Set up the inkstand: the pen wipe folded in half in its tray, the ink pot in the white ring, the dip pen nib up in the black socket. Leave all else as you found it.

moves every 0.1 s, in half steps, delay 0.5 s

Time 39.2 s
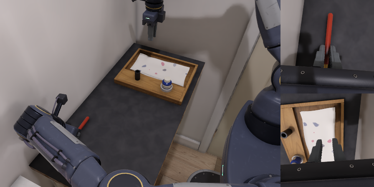C547 R513630458500600500542500591022e579546422 L445662358518588543592500461010e493599281

L553450553481530541500
L548464565480530539500
L546470574480530539500e519464576
L546470576481530541500e522468579
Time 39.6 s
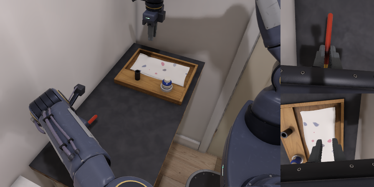C547 R513630458500600500542500591022e579546422 L453651356506594534585513448010e496585273

L544470574481530541500e527472582
L544470576481530541500e531474583
L546472576481530541500e534482585
L546472576483530541500
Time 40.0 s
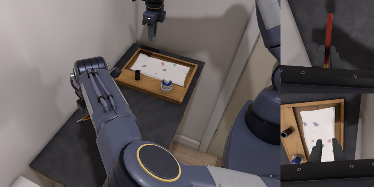C547 R513630458500600500542500591022e579546422 L464641365483596521565527429010e501569281

L544472576483530541500
L544470574481530541500
L544472576481530541500
L544472574481530541500e546504574
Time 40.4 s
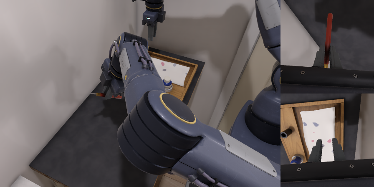C547 R513630458500600500542500591022e579546422 L473635381459590514539531413010e507563297

L546472574481530541500e547508569
L545474572483530541500e548510565
L543478570484528538500
L539486565485526534500
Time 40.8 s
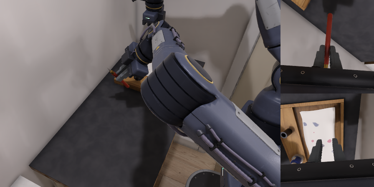C547 R513630458500600500542500591022e579546422 L482629398437577514510525404010e516560315

L532502550490516521500
L520518532
L510520516
L505514503
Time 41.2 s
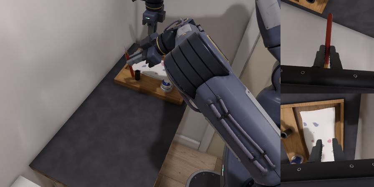C547 R513630458500600500542500591022e579546422 L491624413421558520484511402010e526561330

L503506497
L502502498
hold
hold
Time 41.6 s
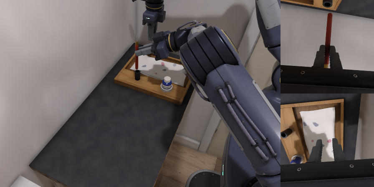C547 R513630458500600500542500591022e579546422 L497624425415547525471499404010e533565339

hold
hold
hold
L501496496
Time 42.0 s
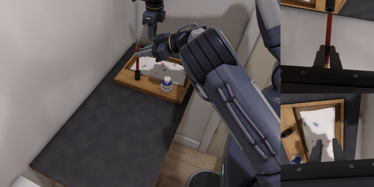C547 R513630458500600500542500591022e579546422 L498627425415547526471500404010e534566340

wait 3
L500502498
L500508500
L502512500
L502514498
L502518498
L502524498e494520508
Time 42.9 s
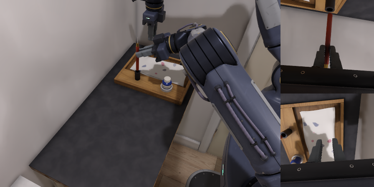C547 R513630458500600500542500591022e579546422 L498626425416547526471500404010e534566340

L502530498
L499532496
L500528498
L502524498
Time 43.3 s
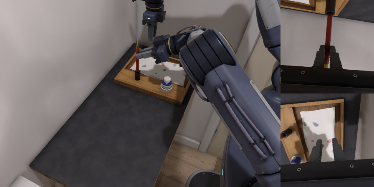C547 R513630458500600500542500591022e579546422 L498629426416547526471500404010e534567341

L502512498
hold
hold
L502498498500500500530
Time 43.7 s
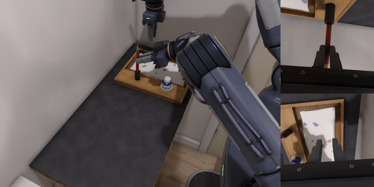C547 R513630458500600500542500591022e579546422 L498635426416547525471500404010e533571343

hold
hold
hold
hold
hold
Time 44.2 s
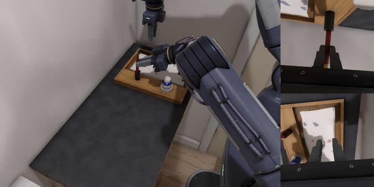C547 R513630458500600500542500591022e579546422 L498638426416547526471500404010e533572344

L503496497
L511492493
L523484491
L537472483
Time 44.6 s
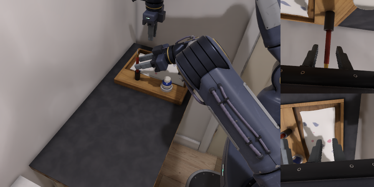C547 R513630458500600500542500591022e579546422 L498638426416547525471500404040e533572344

L545462471
L535460445e494454466
L516464418e480450447
L497470404e473448434
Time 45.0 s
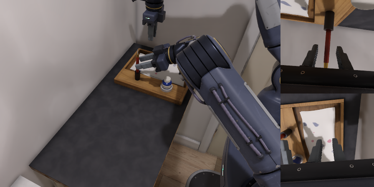C547 R513630458500600500542500591022e579546422 L499638425416547525471500404040e533572343

L487474398e473448428
L483476399e477452427
L483478397e480454422
L483478397e484458420
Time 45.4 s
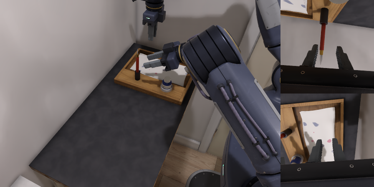C547 R513630458500600500542500591022e579546422 L506631417416547526471500404040e534564340

L481480398
L483480406
L486482419
L489486435
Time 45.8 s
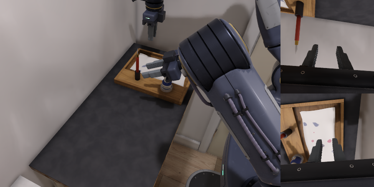C547 R513630458500600500542500591022e579546422 L504625397416547526470500404040e529553325

L493490452
L496494474
hold
hold
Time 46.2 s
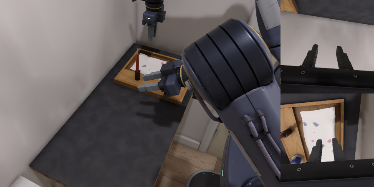C547 R513630458500600500542500591022e579546422 L501621377416547526471500404040e527544308

hold
hold
hold
hold
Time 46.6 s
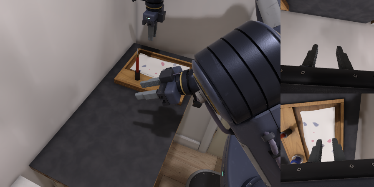C547 R513630458500600500542500591022e579546422 L499620369416547526471500404040e528540299

hold
hold
hold
hold
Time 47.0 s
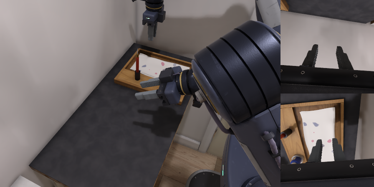C547 R513630458500600500542500591022e579546422 L499620370416547526471500404040e528540299

hold
hold
hold
hold
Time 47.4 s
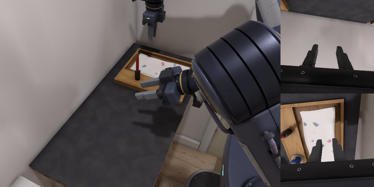C547 R513630458500600500542500591022e579546422 L499620370416547525471500404040e528540299

done
